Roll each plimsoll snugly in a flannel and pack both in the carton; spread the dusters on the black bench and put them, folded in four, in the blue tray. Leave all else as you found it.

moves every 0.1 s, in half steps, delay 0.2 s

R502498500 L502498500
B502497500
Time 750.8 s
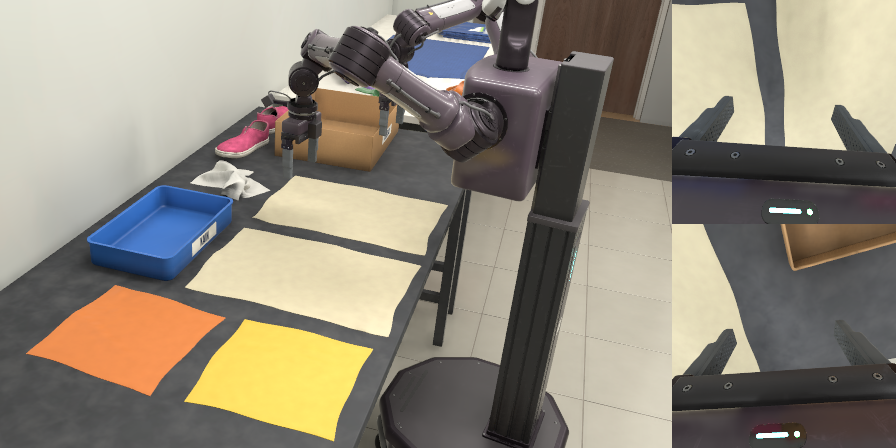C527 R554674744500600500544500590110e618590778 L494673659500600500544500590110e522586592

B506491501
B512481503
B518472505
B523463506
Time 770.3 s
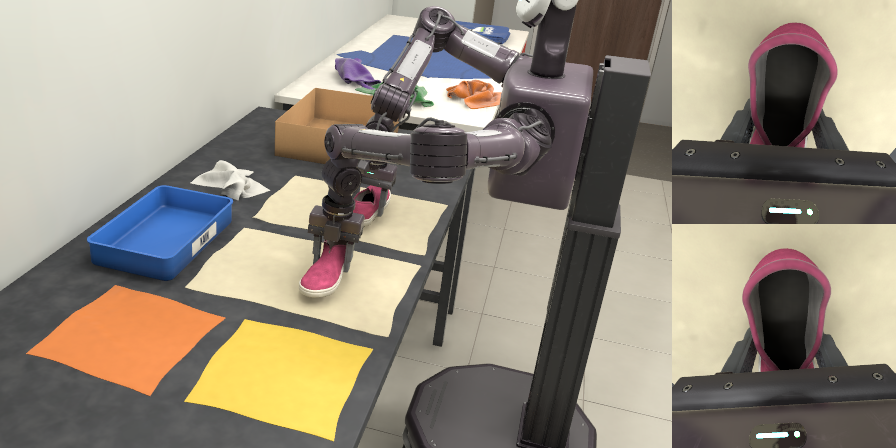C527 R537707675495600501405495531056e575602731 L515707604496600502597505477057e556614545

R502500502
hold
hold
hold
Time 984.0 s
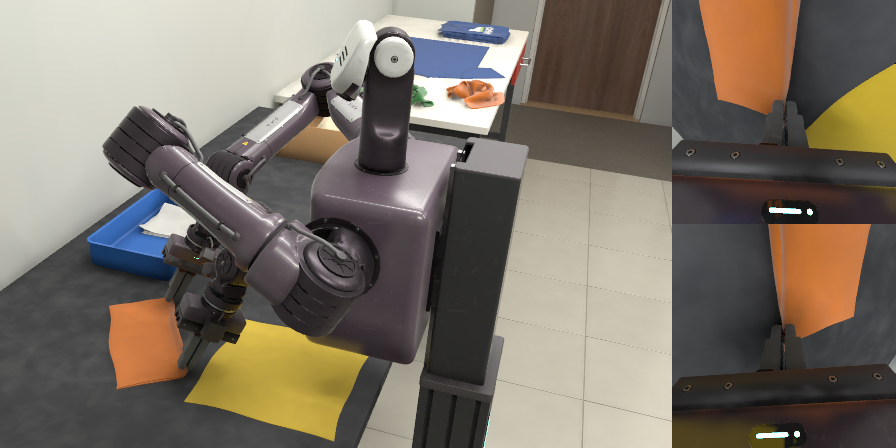C527 R433709568456589487415454473003e507614628 L450709515456589486585546527002e447595486

hold
hold
L501498496
hold
hold
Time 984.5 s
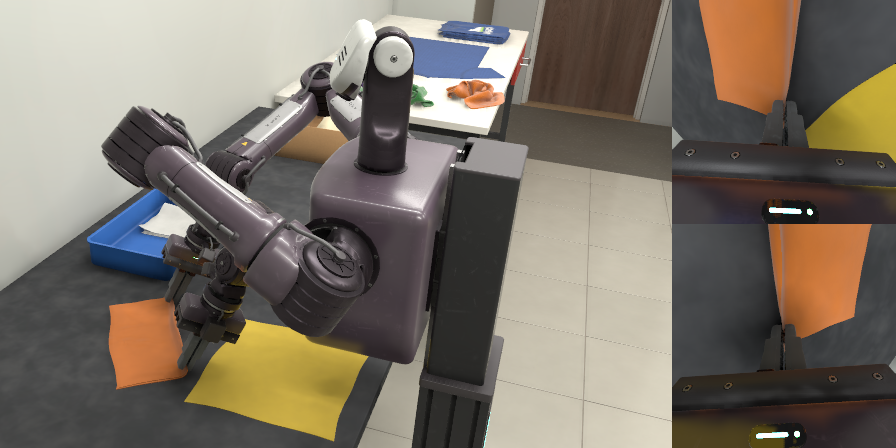C527 R433710568457589487415455473003e507613628 L450709515456589486585546527002e447595486

hold
R500498500500500500514 L502498498500500500514
hold
hold
R502498498
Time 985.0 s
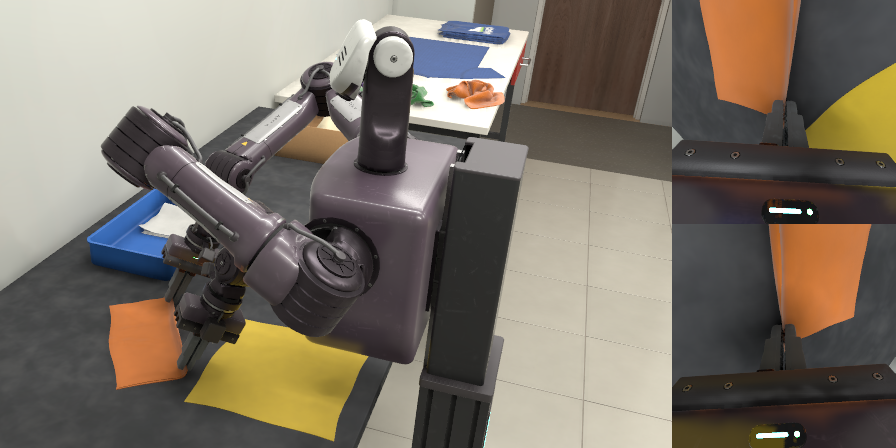C527 R433709568457589487415455473003e507613628 L450709515456589487585546527002e447595486

hold
L502500498
hold
hold
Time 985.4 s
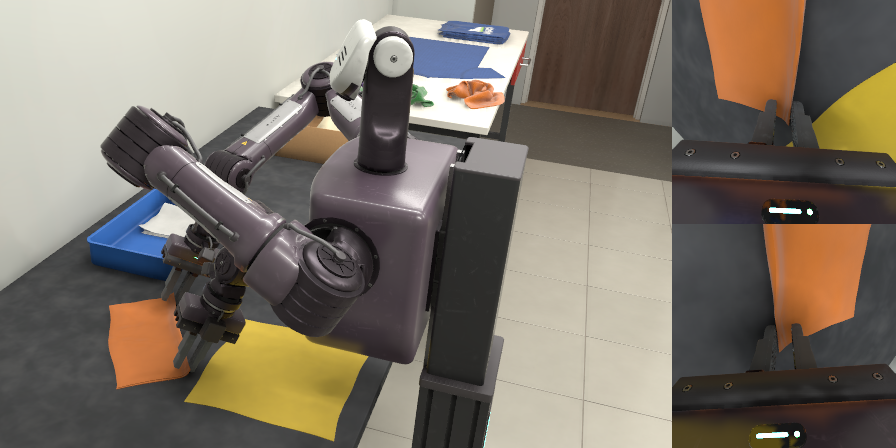C527 R433709568457589487415455473017e507613628 L450709515456589486585546527016e447595486

hold
R506496499 L506496499
R510494500500500500503 L510494500500500500503
R515486503 L515486501
R517480503500500500506 L517480503500500500506
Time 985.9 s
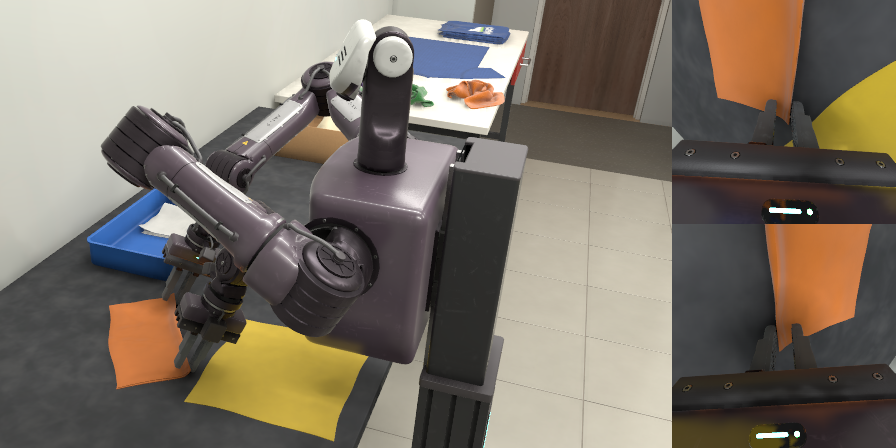C527 R434709568457589487415455473017e508613628 L450709515456589486585546527016e447595486

R515474501501500496500 L515474503501500496500
R513468502502500491505 L513468502502500491505e505470471
R510458500505500485500 L510460500505500485500e503462451
R510452500507500482503 L512454500507500482503e496468436
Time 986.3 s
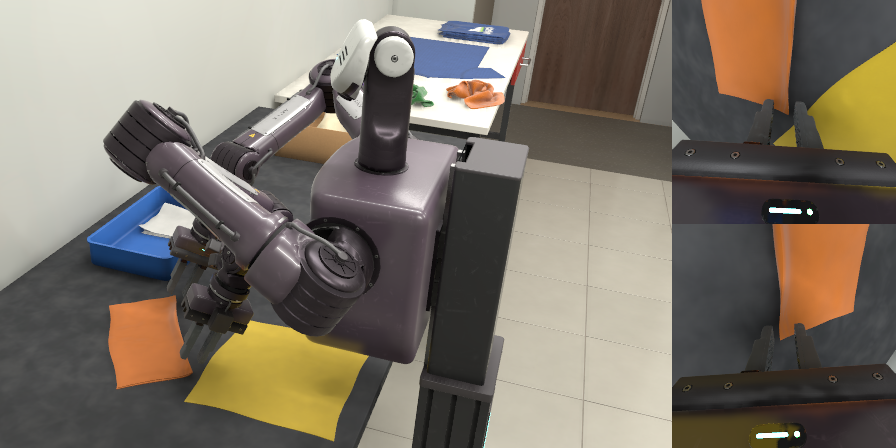C527 R437705570459590487414457473027e511612629 L453704516458590487586544527027e448593485

R508456500505500485500 L510458500505500485500
R506468499504500489500 L506468499502500489500
R504482499 L502482502
L502494500
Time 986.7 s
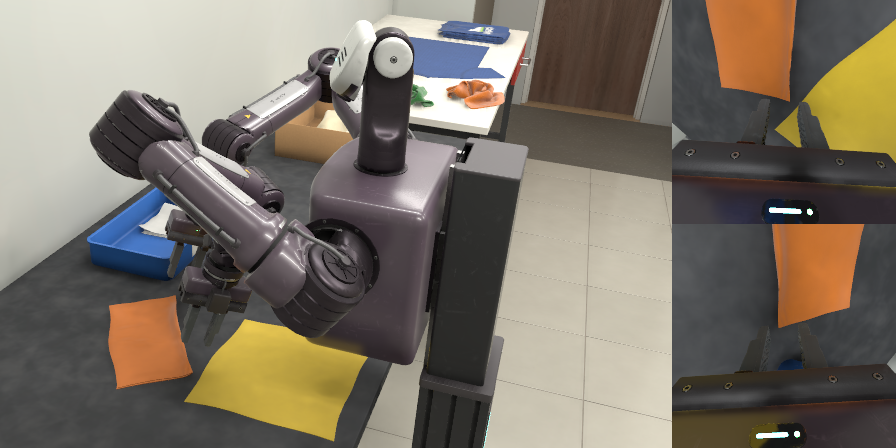C527 R439695570469595490410467472031e510606627 L455695517469595490590533528030e448586474

hold
hold
L502500498502500500500
hold
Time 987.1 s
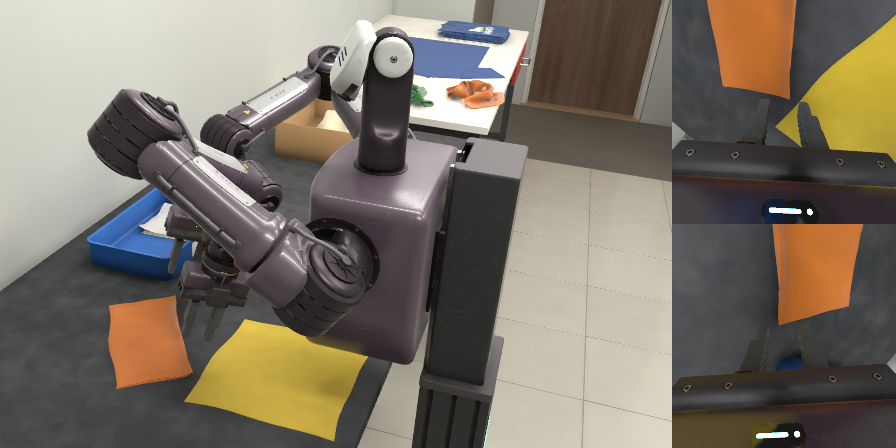C527 R439694570470595491409469472031e509604626 L455694517470595490591532528030e448585471

hold
R499498496
hold
hold
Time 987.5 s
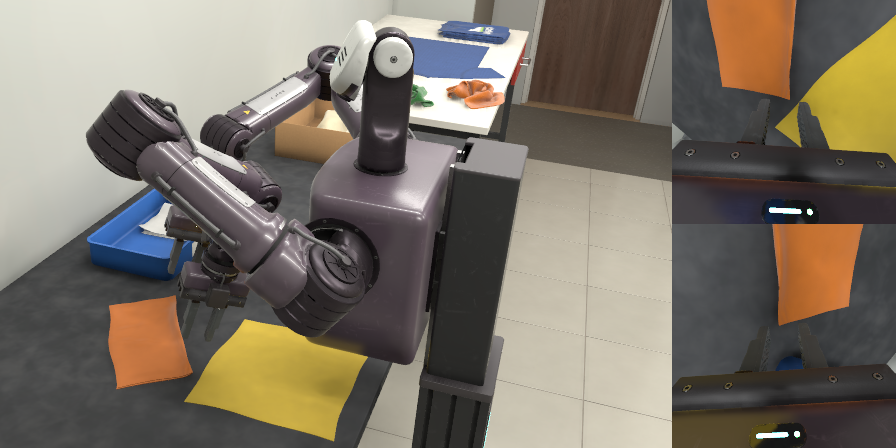C527 R439694570470595491409469472031e509604626 L455694517470595491591531528030e448585471

hold
R503496495499506496503 L489496496502508498503
R506492491498514492507 L473494497503516493507
R508492486500520490500 L460492495504520489500
R507492482500524488511 L455492497504524487511
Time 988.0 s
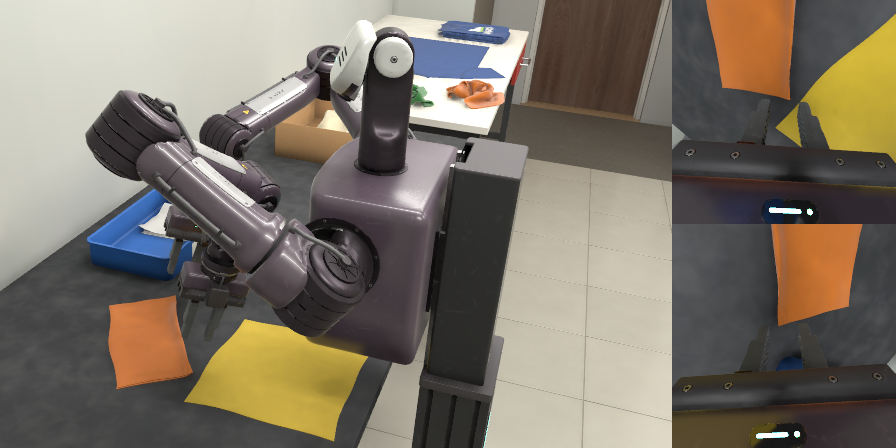C527 R439694570470595491409469472031e508604626 L455694517470595491591531527030e447585469

R507492482497526486500 L455492499504528489500
R509492484497528486505 L457492500506530489505e498504445
R509494484497528486500 L462494503506528487500
R507496482497526486503 L464494505506528487503
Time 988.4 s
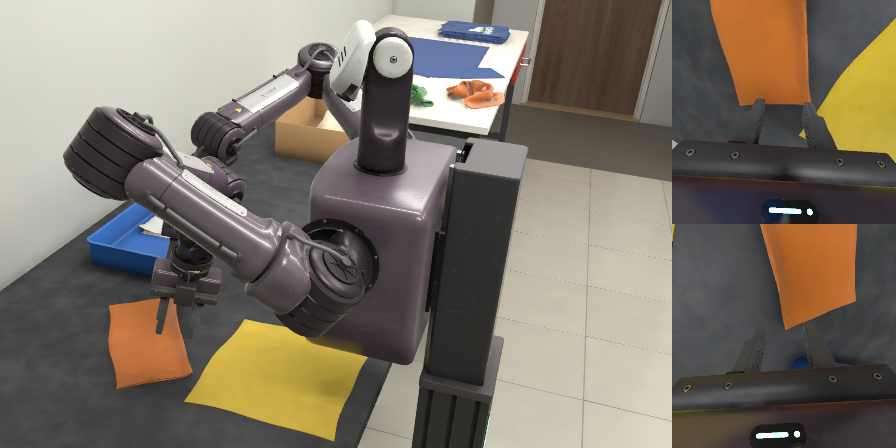C527 R440692567479597494403478490042e503602622 L445692517479598499597521510041e445586456

R506498480498526488500e473494477 L465498507504530489500
R506498480498528490500 L467500510502530491500
R506500478497530493500 L470500512501530494500
R506502478495530497504 L470502514499530494504
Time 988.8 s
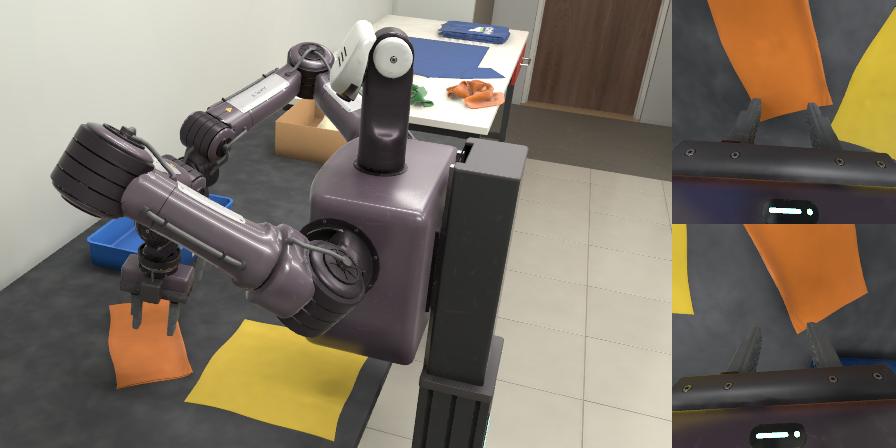C527 R441692563486599495401487509049e498601618 L437691518488599506599513491049e444587448

R506504478495530497500 L470504516499530494500
R504506477495530497500 L472504514501532496500
R503506475495530497500 L472506514501532496500
R503506475495530497505 L474506515501530496504e497502527
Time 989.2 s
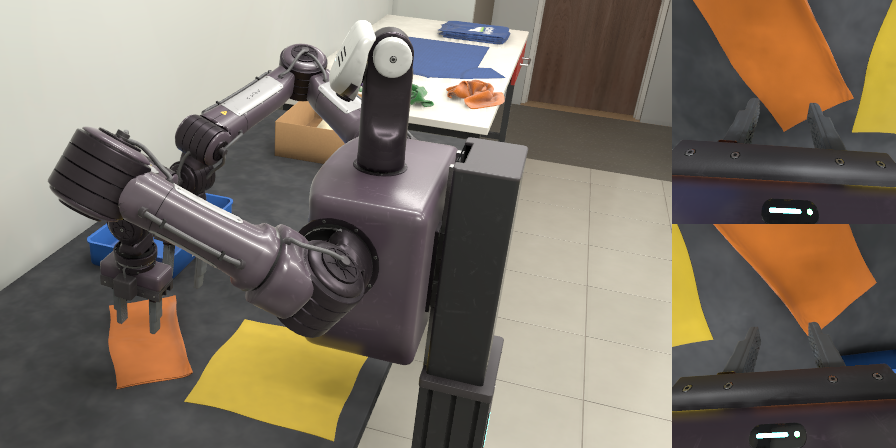C527 R442692558490599495406493534053e495602616 L429692521496600508594506466053e443589449

R504508477495530497500 L478508514501530496500e497504529
R502508477495530497500 L482508514499530496503e490516524
R501508475495530497500 L486510513499530494500
R499510476497530496500 L488508512501532494500e490518524
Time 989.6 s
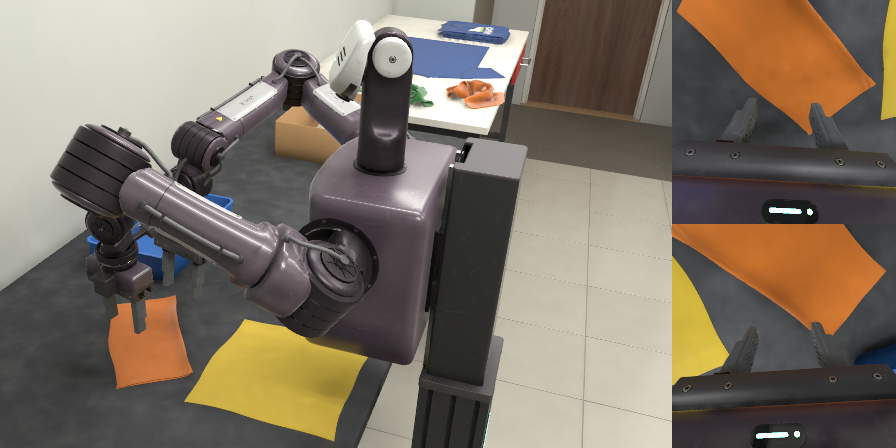C527 R442694554492599494415496553058e491605614 L424694524501600509585504447057e443589454

R497512476498532498500 L490510512502532498500e490522522
R495512476498532500500e480506481 L493512516500530500500e493518526
R495514476500530500500 L497516517500530500500
R495516476500530500500 L498518519500532500500
